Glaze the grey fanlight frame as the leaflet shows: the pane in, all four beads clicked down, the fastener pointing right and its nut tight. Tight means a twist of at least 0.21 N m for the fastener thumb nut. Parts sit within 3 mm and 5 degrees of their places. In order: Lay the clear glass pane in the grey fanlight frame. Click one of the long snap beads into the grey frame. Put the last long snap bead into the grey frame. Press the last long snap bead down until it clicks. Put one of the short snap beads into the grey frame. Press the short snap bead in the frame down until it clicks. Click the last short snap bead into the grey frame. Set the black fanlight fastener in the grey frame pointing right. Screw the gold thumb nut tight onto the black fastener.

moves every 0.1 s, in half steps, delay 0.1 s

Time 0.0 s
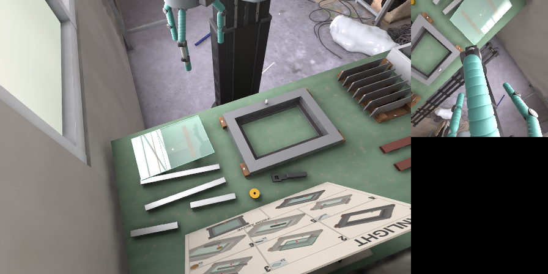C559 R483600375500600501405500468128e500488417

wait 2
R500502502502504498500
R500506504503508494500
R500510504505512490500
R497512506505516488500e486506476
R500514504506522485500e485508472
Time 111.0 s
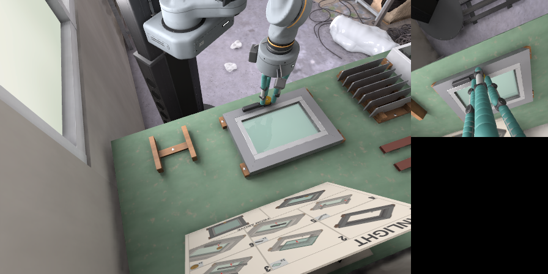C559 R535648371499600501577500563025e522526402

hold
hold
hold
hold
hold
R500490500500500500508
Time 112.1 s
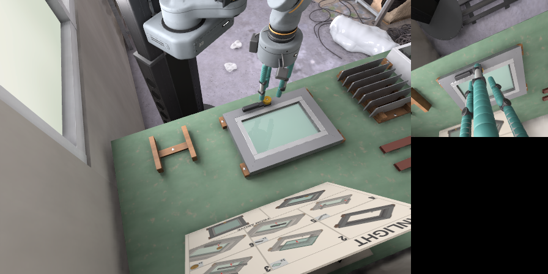C559 R535637370500600500578500563046e518522409

R500448500
R500468500
R500486500
hold
hold
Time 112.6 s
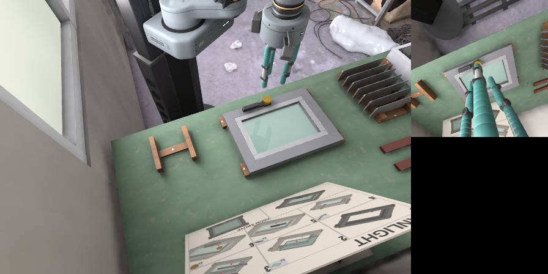C559 R536625370500600500578500563046e515519416

hold
hold
hold
hold
hold
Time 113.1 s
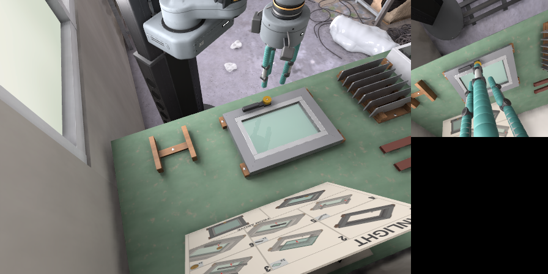C559 R535625370500600501578500563046e515519416

hold
hold
hold
hold
hold
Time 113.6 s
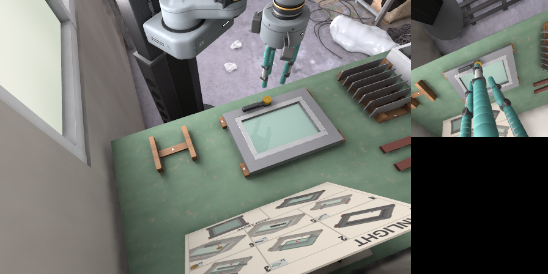C559 R535625370500600501578500563046e515519416

done
